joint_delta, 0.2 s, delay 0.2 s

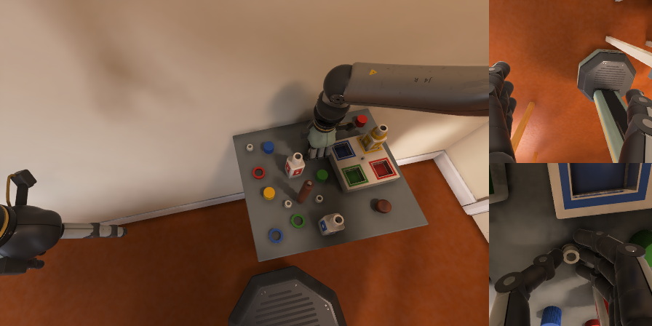R joints 98 25 -121 80 -63 11 -33, 598 -188 24, 0 1 -100, -100 2 0, 15, tips 0 -17 144, 23 13 146, 0 17 147, -23 12 146. L joints -10 132 15 123 -66 34 -130, 411 380 277, 0 0 -100, 0 -100 0, 126, tips 0 76 145, 23 -74 147, 0 -74 147, -23 -74 147. Torso joints 689. Base. Camera 295 65 707, 41 -4 -91, -22 -97 -6

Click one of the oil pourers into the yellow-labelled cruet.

R547541512542463516498485t500505499i500498499m500495498r500499499 L501500500501500500501500 B500500500
